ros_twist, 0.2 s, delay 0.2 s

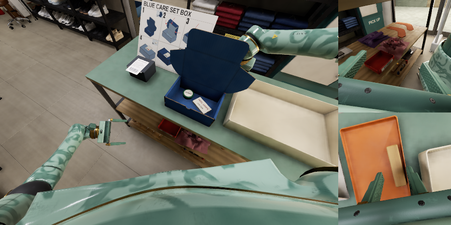R 579 -382 879, 29 -20 -94, -58 -82 0, 46. L 405 210 695, -2 -96 -26, -95 10 -28, 110. Base. Camera 159 -8 1289, 49 -6 -87, -13 -99 0

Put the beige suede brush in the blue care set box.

right_twist: {linear: {x: 0.023, y: -0.019, z: -0.082}, angular: {x: 0.00, y: 0.00, z: 0.00}}
right_gripper: {position: 0.046}
left_twist: {linear: {x: 0.000, y: 0.000, z: 0.000}, angular: {x: 0.00, y: 0.00, z: 0.00}}
left_gripper: {position: 0.110}
cmd_vel: {linear: {x: 0.000, y: 0.000}, angular: {z: 0.00}}
